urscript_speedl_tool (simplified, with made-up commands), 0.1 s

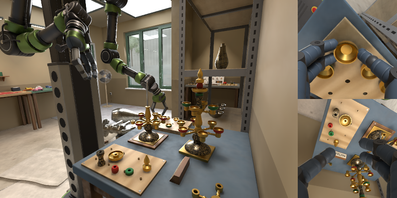R -216 6 511, 21 98 -1, 3 0 100, 35, tips 0 -26 145, 12 25 146, -12 25 146. L 62 289 925, 0 100 0, 99 0 15, 27, tips 0 22 145, 12 -22 146, -12 -22 146. Base. Camera 333, -1 19 98, 100 3 0

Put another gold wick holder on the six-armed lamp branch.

right: speedl(in_tool([0.000, 0.000, 0.000, 0.00, 0.00, 0.00]), a=5)
right: rq_move(184)
right: set_thumb([0.000, 0.000, 0.000])
right: set_index([0.000, 0.000, 0.000])
right: set_middle([0.000, 0.000, 0.000])
left: speedl(in_tool([-0.125, -0.125, -0.087, 0.02, -0.03, 0.44]), a=5)
left: rq_move(231)
left: set_thumb([0.000, 0.000, 0.000])
left: set_index([0.000, 0.000, 0.000])
left: set_middle([0.000, 0.000, 0.000])
set_base([0.000, 0.000, 0.00])
